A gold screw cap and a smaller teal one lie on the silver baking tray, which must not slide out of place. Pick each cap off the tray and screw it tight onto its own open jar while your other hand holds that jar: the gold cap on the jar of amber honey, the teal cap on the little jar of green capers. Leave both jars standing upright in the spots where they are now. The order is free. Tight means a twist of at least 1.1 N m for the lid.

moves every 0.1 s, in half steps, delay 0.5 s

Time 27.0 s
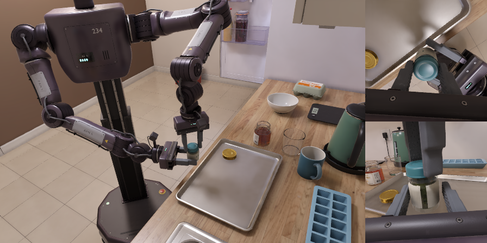C532 R504643427598500482482499402052e368611463 L500634428500600500404500473042e526534490

R437498511
R423498513 L497498506500498500500
R431498512 L506498525500492500500
R451498512 L518500550500484500500
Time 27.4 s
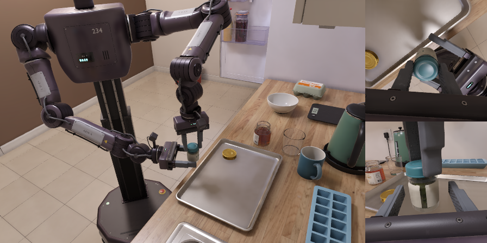C532 R504643427599500484484499401073e368611462 L500634428500600500404500474042e526534490

R477498508 L535502579500474500500
L545504602500466500500
R500498502 L549504611500462500500
L548504613500462500500
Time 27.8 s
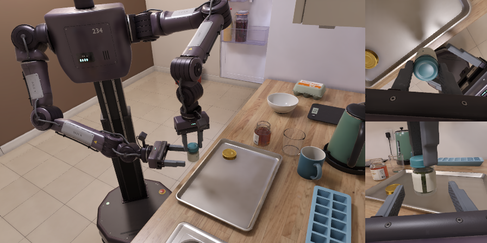C532 R494643428599501484484499401073e355614462 L500634428500600500404500473042e526534490

L551504609500462500500
L555504603502462500500
Re504500500 L568504596502460498500e477532608
R498498502 L581506587500458498500e474504588
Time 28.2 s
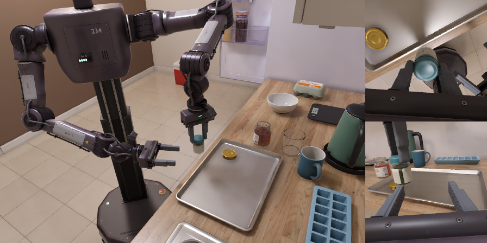C532 R485644430599501484484499401073e348614463 L507635443500600500410500456042e532538507

L593506580502458500500e476486570
Re506500499 L601504567500460500500e482474545
L606502553500460498500e490470521
R496498500 L608502546500462498500e496478502
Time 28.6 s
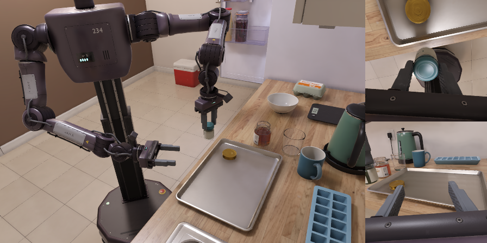C532 R485643430599500484484499401073e348614463 L519636467499600500427499432042e532549537

L611504538500462498500e507494491
L611504536500462498500
L608506531500464498500
R498498502 L600514531500468500500
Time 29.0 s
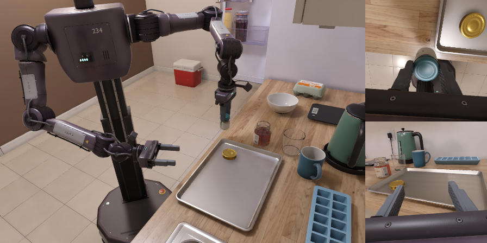C532 R485643430599500484484499401073e348614463 L539638484499600500452499412042e526548553

L570532522500476500500
L537548513500486498500
L512546505
L500532502
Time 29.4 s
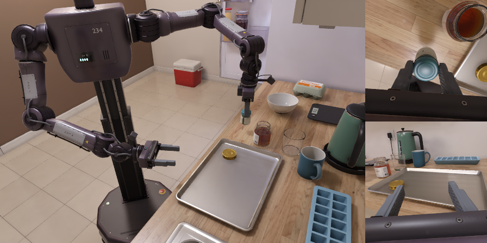C532 R485643430599500484484499401073e348614463 L564639493500600500480500402042e527545552

L496516502
hold
hold
hold
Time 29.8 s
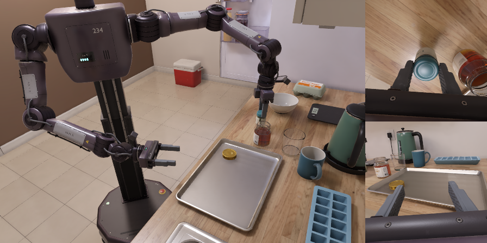C532 R485643430599501484484499401073e348614463 L581646498499600500498500400042e530546544

L498498502500500500527
hold
R498498502
L496498502
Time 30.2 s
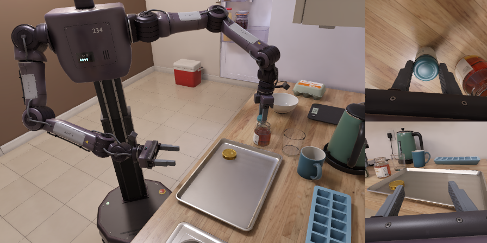C532 R485643430599500484484499401073e348614463 L581651498500600500498500400042e531547542

hold
hold
R493498515500498500518 L498484502
R486500541500494500500 L498462502
R483500559500490500537 L496438498499502492506
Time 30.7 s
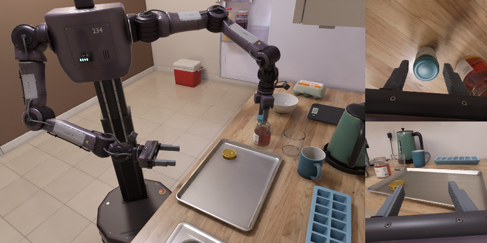C532 R485643430599500484484499401073e348614463 L581651498500600500498500400065e531547541

R483498563500490498500 L493416489494508479500e481496559
R484498549500492498500 L493412483491512467514
R492498525 L494422479490514457500
L494436473492516453512
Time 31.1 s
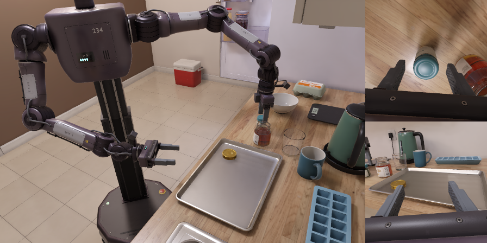C532 R485644432599501485485499401073e347614463 L581649498500600500498500400069e531547542

L495444469492516453500
L489452465494518453510
L476462456498522456500e484498523
R496498502 L462496449502522474500e505506494
